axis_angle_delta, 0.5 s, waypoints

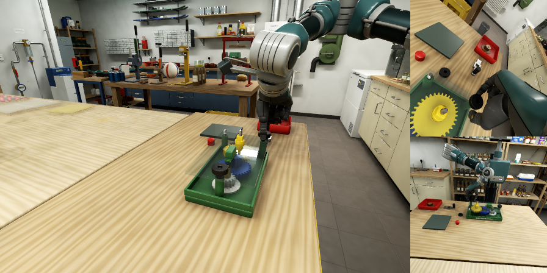R 437 -208 90, 0 1 -100, -3 -100 -1, 20, tips 14 24 124, 15 72 126, 7 45 63, -10 43 56, -22 41 52. Base. Camera 384 331 290, 35 -86 -37, -93 -38 -1

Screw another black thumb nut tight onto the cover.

position: 0.1 0.0 -0.1; rotation: 0.00 0.01 1.00 17.3; gripper: 2.3; thumb: 0.0 -0.3 0.0; index: 0.0 0.1 0.0; middle: -0.1 -0.1 1.1; ring: 0.0 -0.2 0.9; little: 0.1 -0.2 0.6
base: 0.0 0.0 0.0
